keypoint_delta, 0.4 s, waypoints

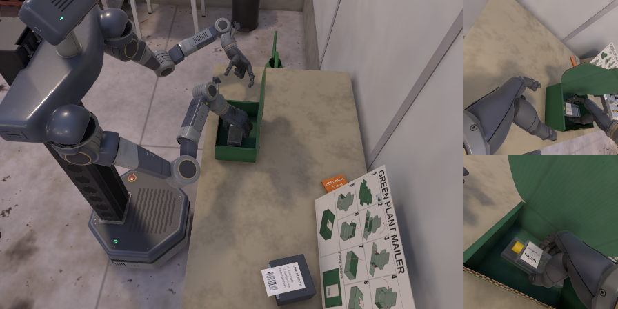R 33 1073 840, 0 100 1, 100 0 -9, 58, tips 15 10 125, 21 83 126, 4 84 126, -12 83 122, -27 85 109. L 44 1014 1059, -17 27 -95, -88 -47 2, 96, tips 15 12 123, 23 -105 124, 6 -106 126, -10 -40 66, -21 -39 59. Base. Camera 1119, 1 83 55, 100 -1 0

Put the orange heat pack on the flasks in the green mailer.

R496449491486501500515501498t500491500i500510500m500509500r500509500l500507499 L500500500500500500500500500t500500500r500500500l500500500 B500500500
